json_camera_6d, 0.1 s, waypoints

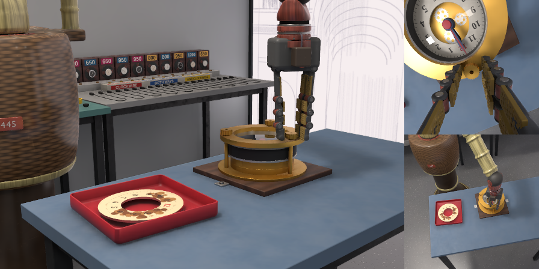R 177 -11 1003, 2 97 23, 97 -7 22, 32. Camera 334, -1 -97 -23
{"arm": {"position": [0.177, -0.011, 1.003], "rotation": [-0.227, -0.221, 0.948, 0.974, -0.067, 0.218], "gripper": 0.032}}

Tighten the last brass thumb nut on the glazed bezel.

{"arm": {"position": [0.177, -0.011, 1.003], "rotation": [-0.838, -0.117, 0.533, 0.545, -0.203, 0.813], "gripper": 0.032}}
